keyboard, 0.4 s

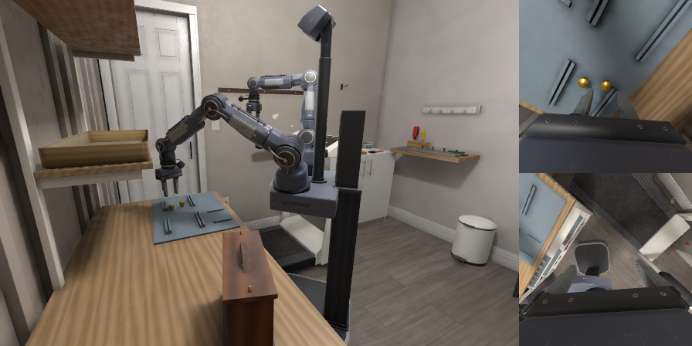R -33 76 1437, 0 100 0, 37 0 93, 110. L -416 372 1061, 1 100 0, -60 0 -80, 44. Base. Camera 471, 0 25 97, 100 0 0

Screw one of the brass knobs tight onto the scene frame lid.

L> a5 f20 w3 q1
